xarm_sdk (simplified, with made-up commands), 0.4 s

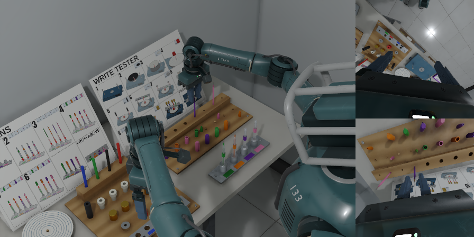R 513 -525 982, 0 0 -100, 50 87 0, 22. L 452 110 1203, 0 0 -100, 0 100 0, 110. Base. Camera 144 819 2134, 23 -71 -67, -96 -27 -4
right.set_servo_cartesian([513.2, -525.1, 982.3, -180.0, 0.2, 149.9])
right.set_gripper_position(171)
left.set_servo_cartesian([452.5, 110.0, 1202.9, -180.0, 0.0, -180.0])
left.set_gripper_position(850)
base.move(0.0, 0.0, 0.0)

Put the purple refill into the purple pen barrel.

right.set_servo_cartesian([513.1, -525.1, 982.5, -180.0, 0.1, 149.9])
right.set_gripper_position(1)
left.set_servo_cartesian([452.7, 110.3, 1203.1, -180.0, 0.0, -180.0])
